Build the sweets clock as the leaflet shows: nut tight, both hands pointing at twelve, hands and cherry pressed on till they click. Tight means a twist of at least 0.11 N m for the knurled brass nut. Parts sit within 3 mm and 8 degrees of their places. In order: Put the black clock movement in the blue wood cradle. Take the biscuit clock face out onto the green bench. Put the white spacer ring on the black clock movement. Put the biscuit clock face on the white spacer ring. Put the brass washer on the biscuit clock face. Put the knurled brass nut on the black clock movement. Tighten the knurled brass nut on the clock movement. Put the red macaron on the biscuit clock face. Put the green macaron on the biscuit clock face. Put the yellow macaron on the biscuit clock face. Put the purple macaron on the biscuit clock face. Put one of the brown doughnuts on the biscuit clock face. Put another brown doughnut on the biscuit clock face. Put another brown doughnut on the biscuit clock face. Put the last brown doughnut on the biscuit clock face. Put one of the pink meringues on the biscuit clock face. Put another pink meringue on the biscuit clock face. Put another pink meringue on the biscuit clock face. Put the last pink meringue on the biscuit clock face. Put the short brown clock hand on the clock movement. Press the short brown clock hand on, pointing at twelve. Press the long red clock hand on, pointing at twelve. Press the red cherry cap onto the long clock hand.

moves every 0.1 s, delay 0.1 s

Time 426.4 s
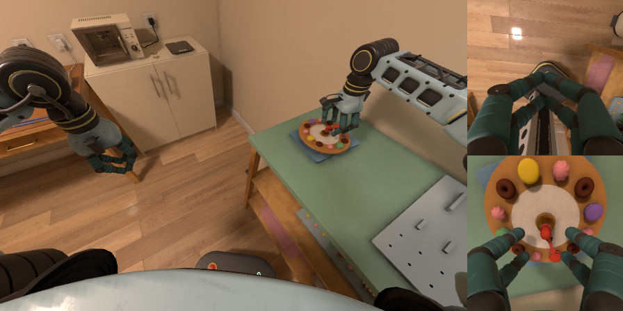C553 R586594355510599502484500599050t518467631i519533631m481531631r481468631e603545281 L426584308500600500583500556000t518505630i519492630m481493631r481507631e372549257

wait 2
R500499499
R500498499 Li500503498
R500497499
R500495499
R500494499 Li500503499
R500492499
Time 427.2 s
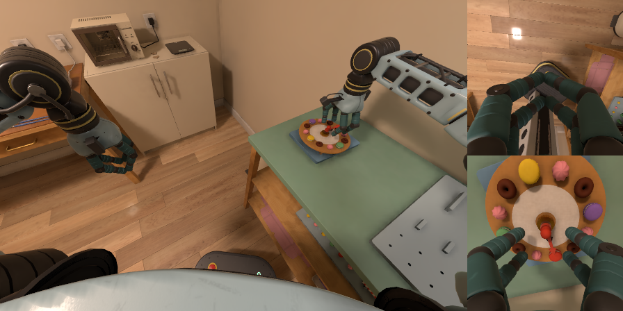C553 R586593355510599502484500599050t518467631i519533631m481532631r481468631e603544281 L426584308500600500583500556000t518505630i519492630m481493631r481507631e372549257

R500488499
R501482498
R503475488
R506467472e516487482
R510467453e529489465 Li500504499
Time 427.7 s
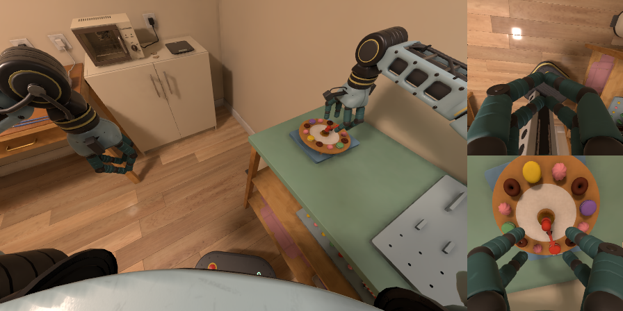C553 R586586354510599502484500599050t518467631i519533631m481532631r481468631e605541278 L426584308501600500583500556000t518505630i519492630m481493631r481507631e372549257

R513475437e537495452
R516486425e539504444
R517494419e537509437
R516498420e531510435
R514499427e523512441
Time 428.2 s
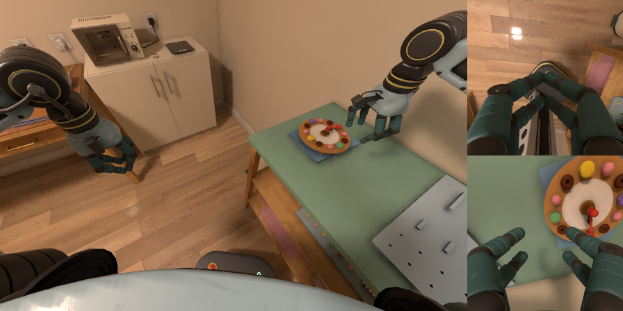C553 R592578327510599504484498599049t518467631i519533631m481532631r481467631e620542255 L426584308501600500583500556000t518505630i519492630m481493631r481507631e372549257

R511500441
R508500458
R505500474
R502501486
hold
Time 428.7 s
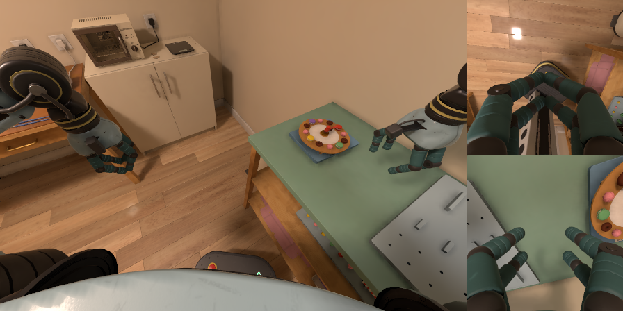C553 R596578308510599503484499599049t518467631i519533631m481532631r481467631e624546241 L426584308500600500583500556000t518505630i519492630m481493631r481507631e372549258

R500500497
hold
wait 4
R501500499
Lm500503498
hold
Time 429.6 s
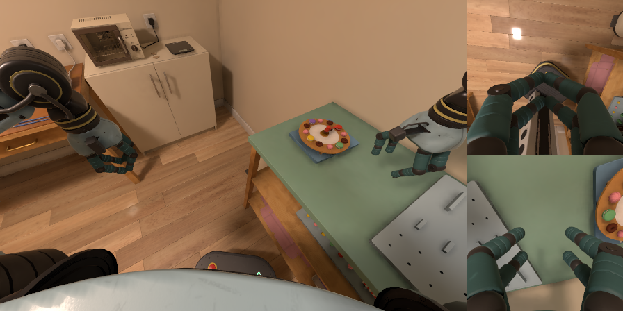C553 R596579307510599502484500599049t518467631i519533631m481532631r481467631e624546241 L426584308500600500583500556000t518505630i519492630m481493631r481507631e372549258

hold
hold
hold
hold
hold
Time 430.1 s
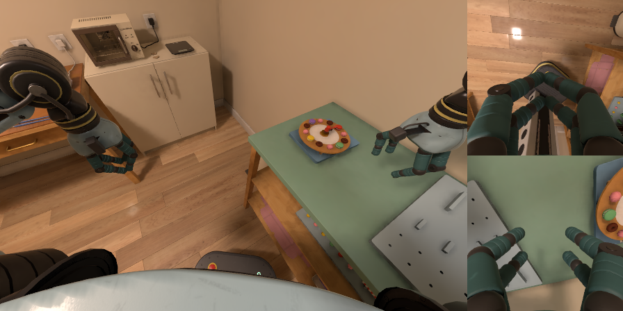C553 R596579307510599502484500599049t518467631i519533631m481532631r481467631e624546241 L426584308500600500583500556000t518505630i519492630m481493630r481506631e372549258

hold
hold
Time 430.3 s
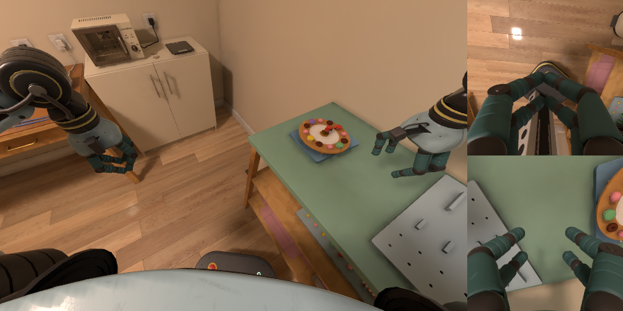C553 R596579307510599502484500599049t518467631i519533631m481532631r481467631e624546241 L426584308500600500583500556000t518505630i519492630m481493630r481506631e372549258

hold
hold
hold
hold
hold
hold
hold
hold
hold
hold
hold
hold
hold
hold
Lm500504499
hold
hold
hold
hold
hold
hold
hold
hold
hold
hold
hold
hold
hold
hold
hold
hold
hold
Lm500503498
hold
hold
hold
hold
hold
hold
hold
hold
hold
hold
hold
hold
hold
hold
hold
hold
hold
hold
Lm500504499
hold
hold
hold
hold
hold
hold
hold
hold
hold
hold
hold
hold
hold
hold
hold
hold
hold
hold
Li500503498
hold
hold
Li500503499
hold
hold
hold
hold
hold
hold
hold
hold
hold
Li500504499m500503499
hold
hold
Lm500503498
hold
hold
hold
hold
hold
hold
hold
hold
hold
hold
Lm500504499
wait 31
Lm500503498
Li500503498
hold
Lm500503499
Li500503499
hold
hold
hold
hold
hold
hold
Lm500504499
hold
Li500504499
done
